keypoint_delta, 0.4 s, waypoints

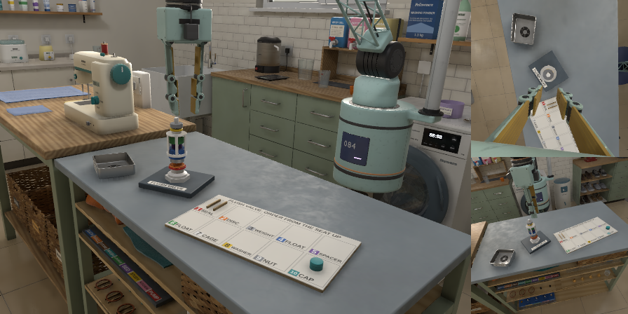R -128 231 1058, 0 100 0, 90 0 44, 41. Camera 477, 1 33 94, 100 -3 0

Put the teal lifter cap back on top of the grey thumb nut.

R578529401520501480482500525
